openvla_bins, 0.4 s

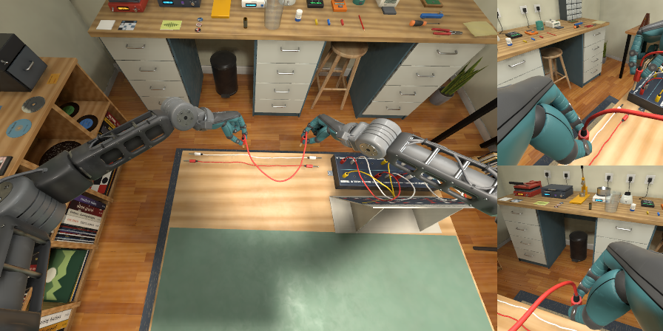R 187 -91 662, -53 36 76, -2 -91 42, 2, tips 15 35 124, 16 59 126, 7 45 63, -10 43 55. L -22 -87 662, 44 62 65, -55 76 -36, 2, tips 15 -35 124, 16 -59 126, 6 -45 63, -11 -43 56. Base. Head 0 65. Camera 837, 0 -42 -91

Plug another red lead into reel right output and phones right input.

128 128 129 128 128 128 0 128 128 128 128 128 128 128 128 128 128 128 128 128 129 128 128 128 128 0 128 128 128 128 128 128 128 128 128 128 128 128 128 128 128 128 128
